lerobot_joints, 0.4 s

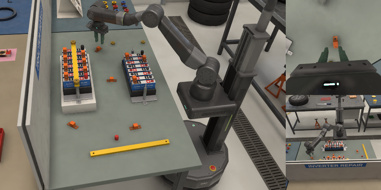R joints 32 62 32 0 87 -79, 628 -437 65, -1 0 -100, 73 -68 -1, 34. Torso joints 407. Base. Camera 765 1121 1067, -21 -70 -68, -97 21 8
{"j1.pos": 32.3, "j2.pos": 62.2, "j3.pos": 31.6, "j4.pos": -0.1, "j5.pos": 86.7, "j6.pos": -79.3, "grip.pos": 31, "t1.pos": 407.1, "forward.pos": 0.0, "left.pos": 0.0, "turn_left.pos": 0.0}

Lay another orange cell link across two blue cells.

{"j1.pos": 32.4, "j2.pos": 64.9, "j3.pos": 29.5, "j4.pos": -0.1, "j5.pos": 85.7, "j6.pos": -79.0, "grip.pos": 31, "t1.pos": 407.2, "forward.pos": 0.0, "left.pos": 0.0, "turn_left.pos": 0.0}
